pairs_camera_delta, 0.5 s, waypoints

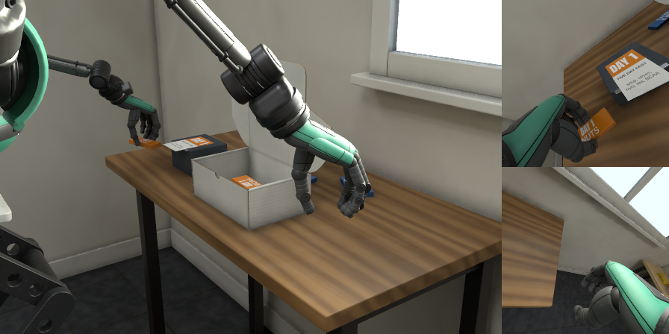R 108 53 817, 3 94 34, 99 -7 12, 34, tips 15 22 124, 21 72 125, 4 72 125, -13 73 122, -28 75 109. L -295 -78 1593, 3 94 34, -75 25 -61, 31, tips 16 -21 124, 21 -68 125, 4 -67 125, -13 -65 122, -28 -64 109. Base. Camera 1298, -2 -94 -33

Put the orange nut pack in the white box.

R: position x=+0 y=+0 z=+0 grip=-1 index index_x=+0 index_y=+1 index_z=+0 middle middle_x=+0 middle_y=+0 middle_z=+0 ring ring_x=+0 ring_y=+1 ring_z=+0 little little_x=+0 little_y=+0 little_z=+0 | L: position x=+62 y=-20 z=-98 rotation rx=-0.1 ry=+3.2 rz=+0.8 grip=-15 thumb thumb_x=+0 thumb_y=-12 thumb_z=-2 index index_x=+0 index_y=+6 index_z=-1 middle middle_x=+0 middle_y=+3 middle_z=-1 ring ring_x=+0 ring_y=+3 ring_z=-1 little little_x=+0 little_y=+0 little_z=+0
